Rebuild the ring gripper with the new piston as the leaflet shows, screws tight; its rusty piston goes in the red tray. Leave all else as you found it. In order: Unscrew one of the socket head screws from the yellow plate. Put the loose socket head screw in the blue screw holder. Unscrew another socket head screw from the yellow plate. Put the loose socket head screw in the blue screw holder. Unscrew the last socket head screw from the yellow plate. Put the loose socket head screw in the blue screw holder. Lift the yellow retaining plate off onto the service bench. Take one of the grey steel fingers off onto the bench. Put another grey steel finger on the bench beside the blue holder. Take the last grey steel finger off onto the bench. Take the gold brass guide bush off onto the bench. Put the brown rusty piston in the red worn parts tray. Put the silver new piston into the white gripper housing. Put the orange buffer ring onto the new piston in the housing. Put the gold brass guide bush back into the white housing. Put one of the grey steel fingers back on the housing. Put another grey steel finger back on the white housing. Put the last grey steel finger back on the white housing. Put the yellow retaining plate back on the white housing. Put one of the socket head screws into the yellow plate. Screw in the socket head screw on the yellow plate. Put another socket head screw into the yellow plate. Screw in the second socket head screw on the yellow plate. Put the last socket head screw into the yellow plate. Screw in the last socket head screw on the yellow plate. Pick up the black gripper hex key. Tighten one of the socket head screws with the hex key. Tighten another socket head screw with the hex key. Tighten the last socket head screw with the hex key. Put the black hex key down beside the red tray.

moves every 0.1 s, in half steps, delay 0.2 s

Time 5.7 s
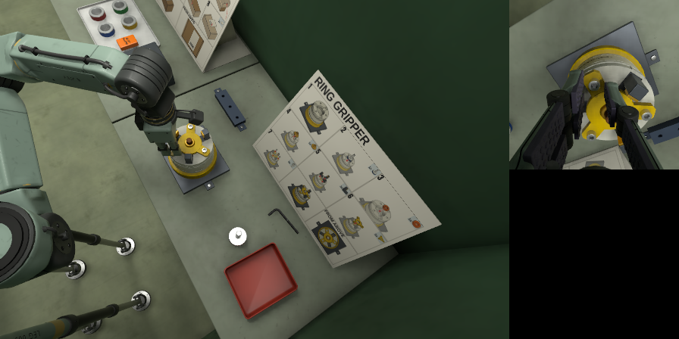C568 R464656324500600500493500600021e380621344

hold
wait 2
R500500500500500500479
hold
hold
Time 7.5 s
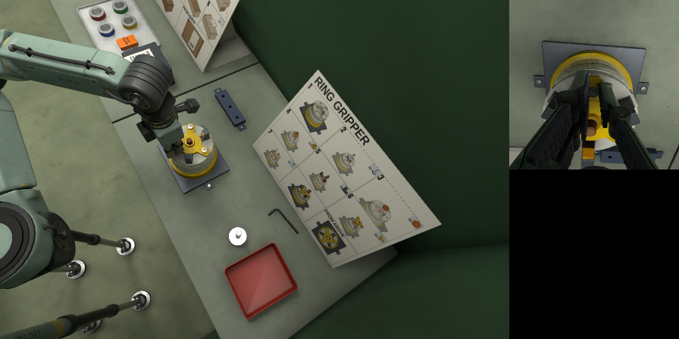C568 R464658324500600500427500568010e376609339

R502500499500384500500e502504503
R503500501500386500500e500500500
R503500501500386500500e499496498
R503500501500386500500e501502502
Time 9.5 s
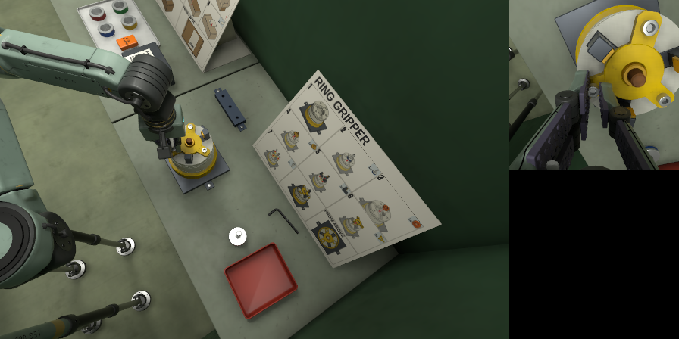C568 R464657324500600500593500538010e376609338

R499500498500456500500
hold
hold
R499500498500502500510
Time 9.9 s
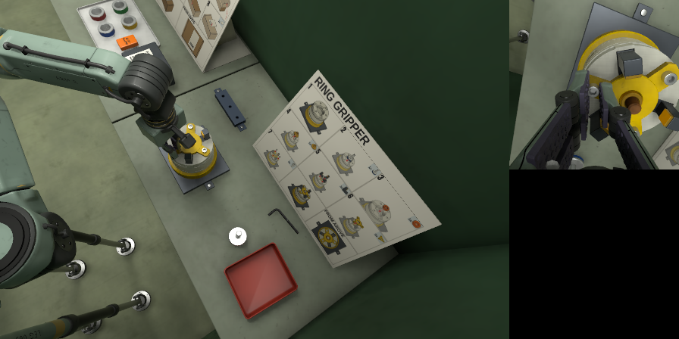C568 R464657324500600500562500579010e376609339

R499500498500502500509
hold
R500500500500500500500
R501500502500508500500
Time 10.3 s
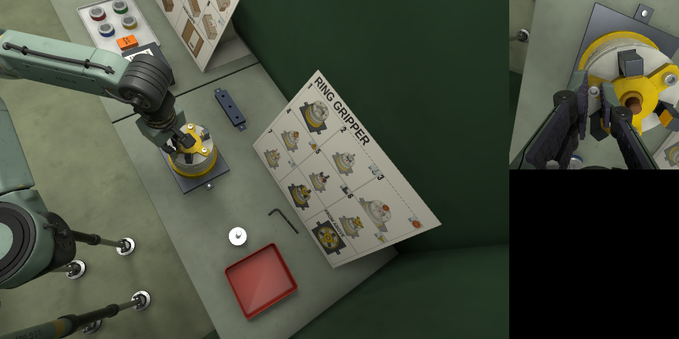C568 R464657324500600500562500578019e376610339

R500500500500548500500
R500500500500590500500
R500500500500610500500e513536518
R500500500500616500500e509512507
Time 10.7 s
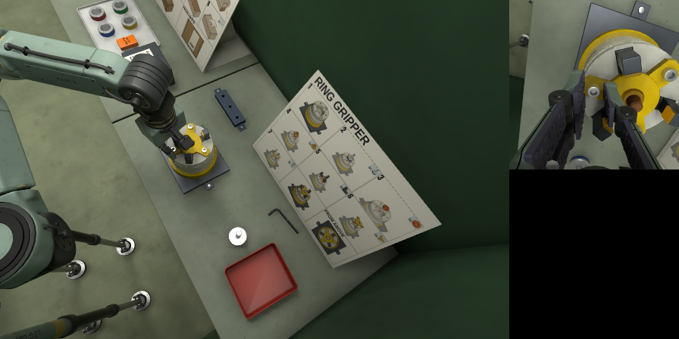C568 R464657324500600500579500562019e377615342

R500500500501618502500e504500502
R500500500500614500500e499494498
R500500500500614500500e498494497
R500500500500616500500e498502501
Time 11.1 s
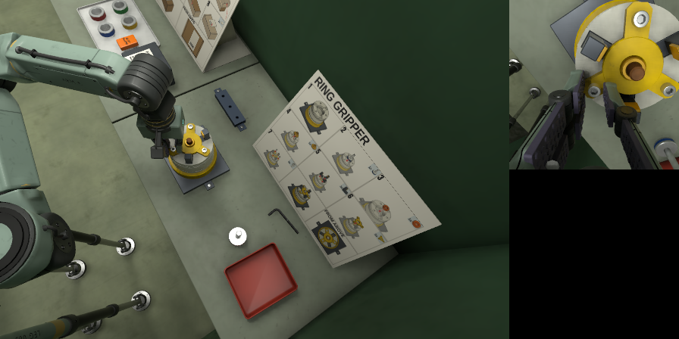C568 R464657324500600500598500480019e378617342

R500500500500618500500e500498500
R500500500500616500500e501502502
R500500500502614499500e502508503
R500500500502616499500e502500499
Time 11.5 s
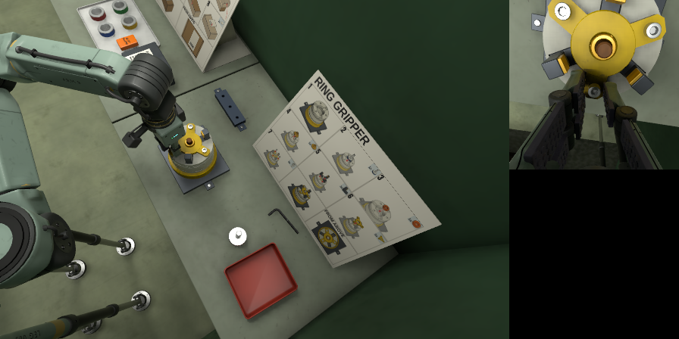C568 R464657324500600500550500413019e378617343

R500500500500616500500e498494497
R500500500500618500500e500500500
R500500500500616500500e500498500
R500500500500616500500e498492497
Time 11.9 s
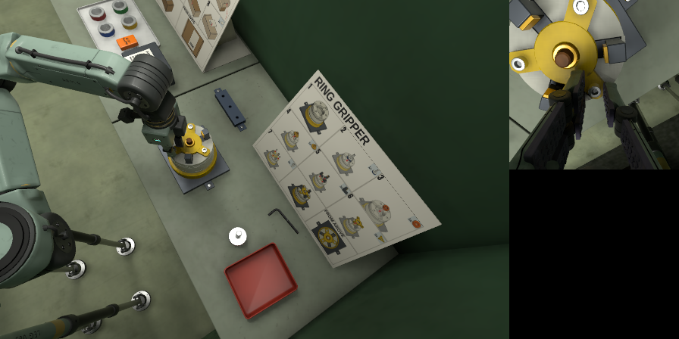C568 R464657324500600500467500406019e378617343

R500500500500614500500e500500500
R500500500500616500500e500500500
R500500500502616499500e501504502
R500500500502616499500e502508503
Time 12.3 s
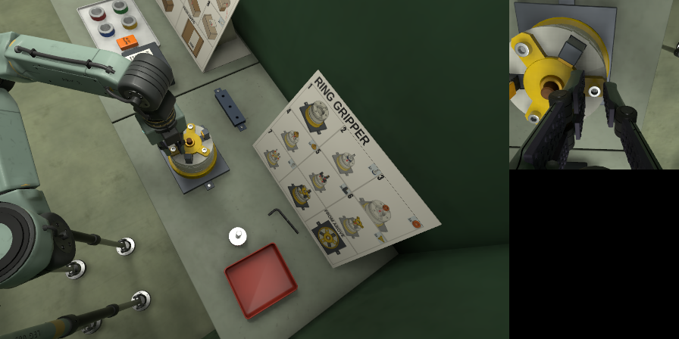C568 R464657324500600500407500464019e378617342

R500500500500618500500e500500500
R500500500500608500500e499498498
R500500500500568500500e499498498
hold
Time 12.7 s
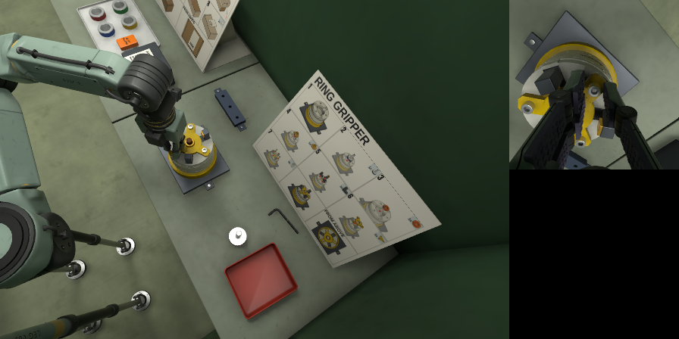C568 R464657324500600500412500547019e378617343

hold
R500500500500500500500
hold
R500500500500500500481
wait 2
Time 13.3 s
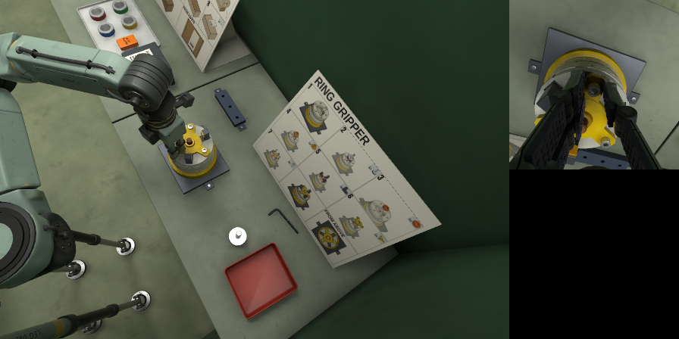C568 R464657324500600500423500564019e378617343

hold
hold
hold
R502500499500492500500
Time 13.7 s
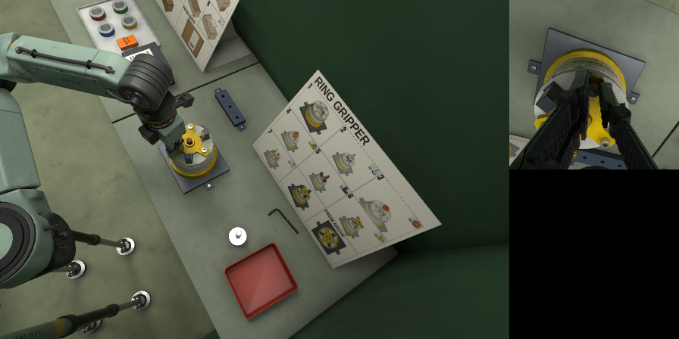C568 R464657324500600500423500564010e378617343

R502500499500452500500e493472488
R502500499500408500500e485448474
R502500499500388500500e489454477
R502500499500386500500e495476487
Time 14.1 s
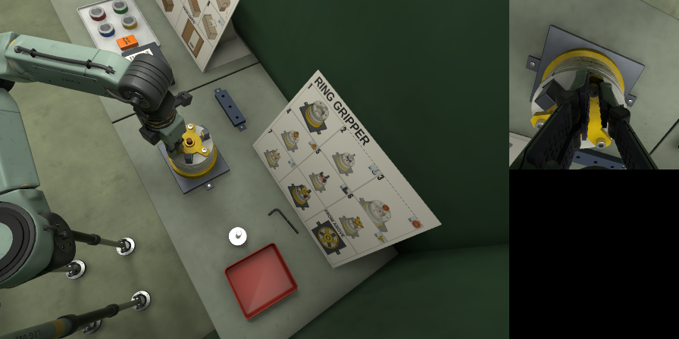C568 R464657324500600500410500543009e376611340

R503500501500386500500e498494497
R503498501500384500500e501502502
R503498501500382500500e500498500
R501498502500384500500e499496498
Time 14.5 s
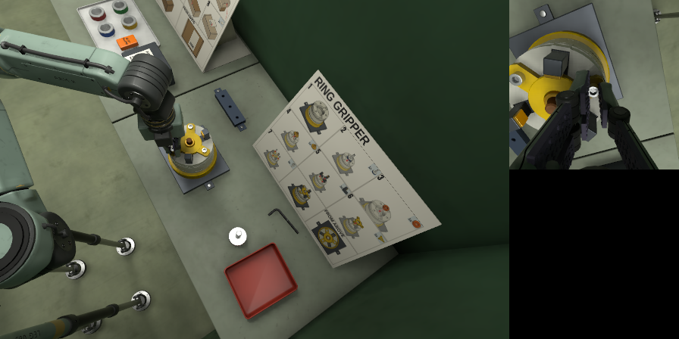C568 R464657324500600500408500461009e376609338

R501498502500384500500e501502502
R501498502500384500500e500500500
R501498502500384500500e501494497
R501498502500384500500e502500499
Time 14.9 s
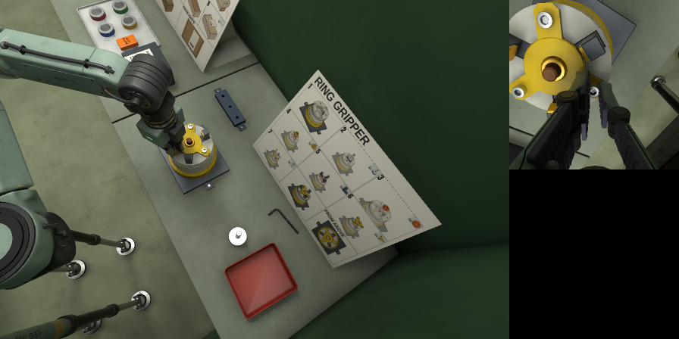C568 R464657324500600500469500405009e375608338

R501498502500384500500e501502502
R499498503500384500500e501504502
R499498503500384500500e501502502
R499498503500386500500e502506503
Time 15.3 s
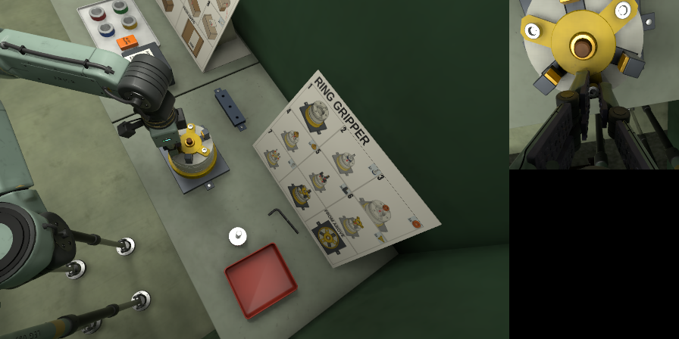C568 R464657324500600500553500415009e375608338

R498498501500384500500e501504502
R498498501500386500500e498494497
R498498501500382500500e499498498
R498498501500382500500e501504502
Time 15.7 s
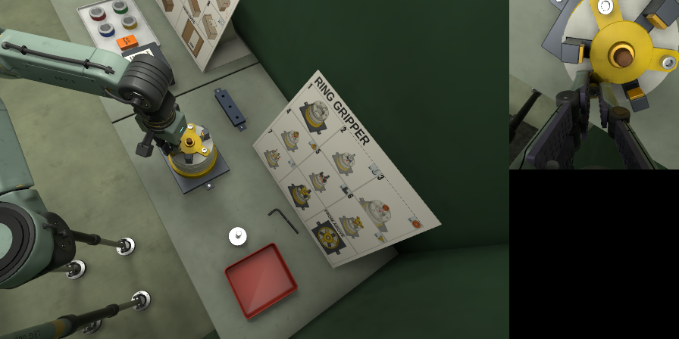C568 R464657324500600500599500484009e376608338

R498498501498384501500e499498498
R498498501498394501500e500498500
R497498499500430500500
hold
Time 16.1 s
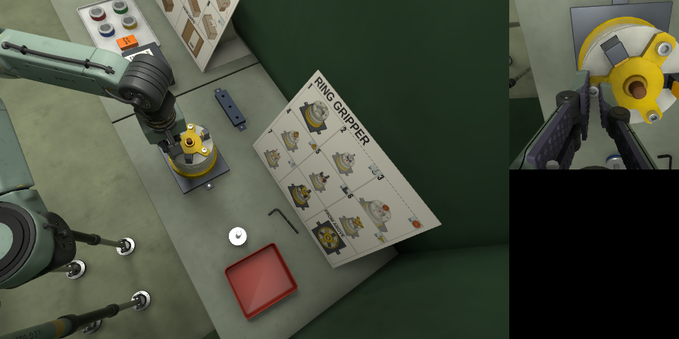C568 R464657324500600500576500564009e376608338

R499500498500496500500
hold
R499500498500500500510
hold
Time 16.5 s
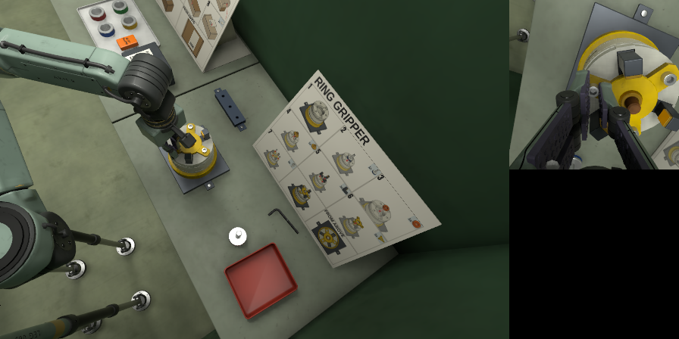C568 R464657324500600500562500579009e375608338

hold
hold
R501500502500510500500
R500498500500550500500
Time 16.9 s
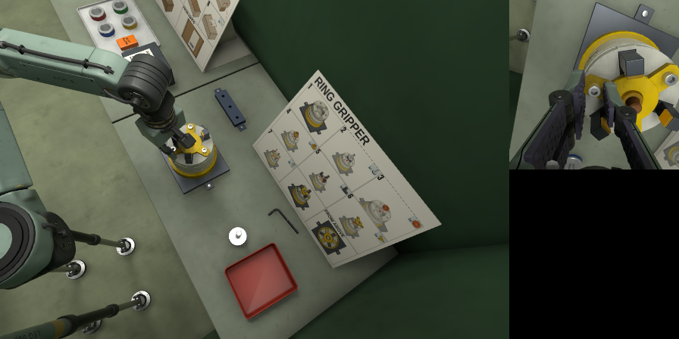C568 R464657324500600500562500579019e375608338

R500500500500590500500
R500502500500610500500e516548523
R500500500501614502500e510524513
R500498500501616502500e504502502
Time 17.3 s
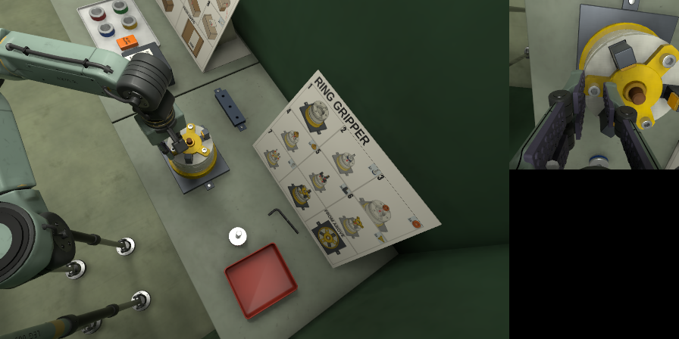C568 R464657324500600500590500544019e377616342

R500500500500616500500e498492497
R500502500500614500500e500500500
R500500500500616500500e500500500
R500500500500614500500e501504502
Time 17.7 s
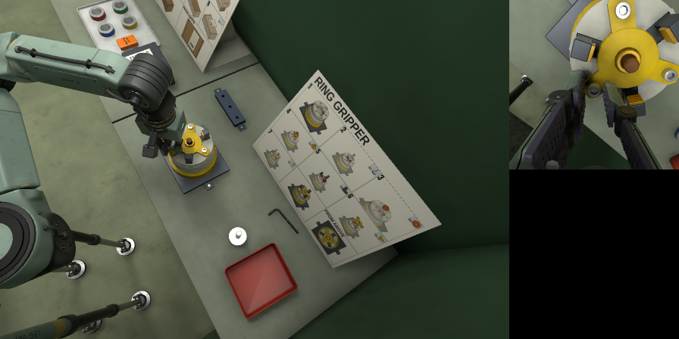C568 R464657324500600500592500460019e378617342

R500500500500616500500e502506503
R500500500500616500500e500498500
R500500500500614500500e498492497
R500500500500614500500e500500500
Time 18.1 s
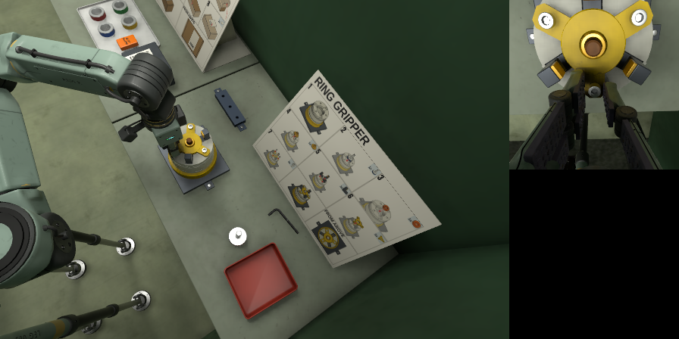C568 R464657324500600500529500404019e378617343

R500500500500616500500e500500500
R500500500502616499500e498494497
R500500500502616499500e499498498
R500500500500616500500e501504502
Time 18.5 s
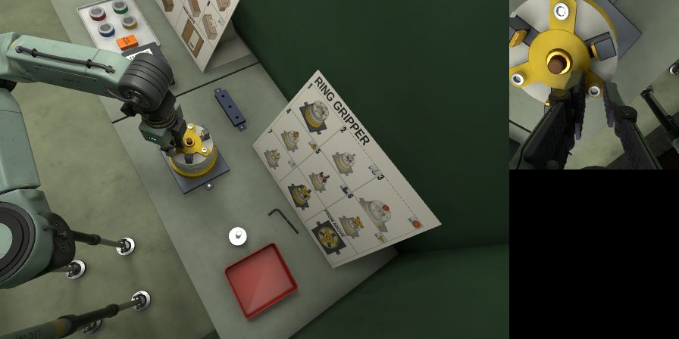C568 R464657324500600500447500415019e378616342

R500500500500614500500e503502501
R500500500500614500500e501504502
R500500500500616500500e501502502
R500500500500616500500e499496498
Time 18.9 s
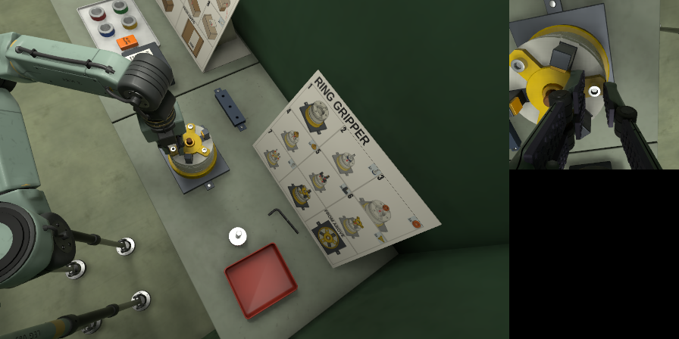C568 R464657324500600500401500485019e378617343

R500500500500606500500e501504502
R500500500500568500500
R500500500500526500500
hold
